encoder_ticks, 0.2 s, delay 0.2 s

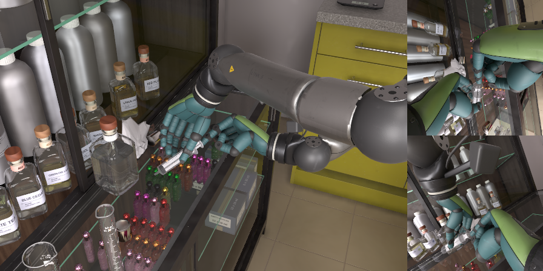R joints 43 -2 -67 60 -53 -56 160, 706 99 100, 80 52 -30, 60 -73 33, 0, tips 21 44 80, 17 49 125, 6 43 75, -10 40 66, -23 38 60. L joints 79 13 -90 50 59 -63 -16, 738 151 95, 11 61 -78, -64 64 41, 14, tips 14 -32 124, 20 -61 126, 3 -61 125, -12 -56 122, -28 -57 109. Camera 443 760 645, 30 -75 -59, -93 -38 0
2532,2024,1281,2729,1440,1405,3874,0,21,44,80,17,49,125,6,43,75,-10,40,66,-23,38,60,2943,2199,1023,2615,2716,1331,1863,14,14,-32,124,20,-61,126,3,-61,125,-12,-56,122,-28,-57,109

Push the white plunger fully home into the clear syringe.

2508,2067,1287,2810,1450,1388,3840,0,22,44,80,17,47,124,6,43,75,-10,40,66,-22,38,61,2940,2215,1025,2632,2711,1348,1861,0,16,-49,119,20,-51,122,4,-55,122,-12,-57,122,-28,-57,109
